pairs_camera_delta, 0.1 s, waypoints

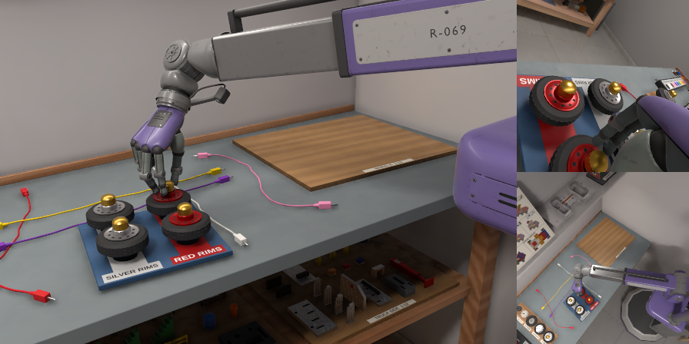R -168 20 952, 3 92 38, -46 35 -82, 29, tips 15 26 122, 24 69 123, 6 69 123, -9 31 78, -18 32 70. Base. Camera 447, -3 -93 -37

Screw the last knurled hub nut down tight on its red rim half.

position x=-1 y=-1 z=+1 rotation rx=-1.4 ry=-24.4 rz=-10.2 grip=-1 thumb thumb_x=+0 thumb_y=-1 thumb_z=+0 index index_x=+0 index_y=+0 index_z=+0 middle middle_x=+0 middle_y=-1 middle_z=+0 ring ring_x=+0 ring_y=+0 ring_z=+0 little little_x=+0 little_y=+0 little_z=+0 | base forward=+0 left=+0 turn_left=+0.0
